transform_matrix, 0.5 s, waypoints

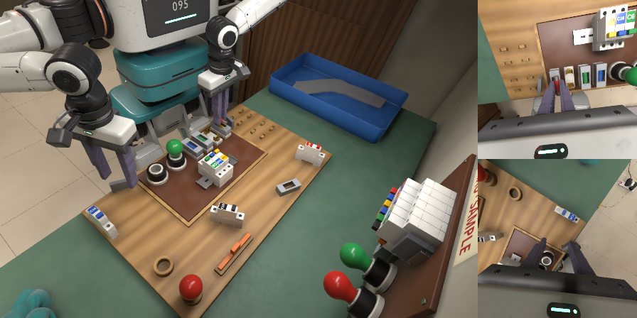R 341 -335 128, 0 1 -100, -89 -46 -1, 57. L 295 10 84, 0 1 -100, 10 -100 -1, 12. Base. Camera 765 -440 613, -43 52 -74, 71 70 8
right matrix: 0.460 -0.888 0.003 0.341 -0.888 -0.460 0.006 -0.335 -0.004 -0.006 -1.000 0.128; gripper: 0.057
left matrix: 0.995 0.096 -0.002 0.295 0.096 -0.995 0.009 0.010 -0.001 -0.010 -1.000 0.084; gripper: 0.012
base: 0.000 0.000 0.000

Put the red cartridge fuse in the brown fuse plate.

right matrix: 0.145 -0.989 0.004 0.357 -0.989 -0.145 0.001 -0.414 0.000 -0.004 -1.000 0.115
left matrix: 0.995 0.096 0.002 0.301 0.096 -0.995 -0.001 -0.028 0.002 0.001 -1.000 0.067; gripper: 0.000
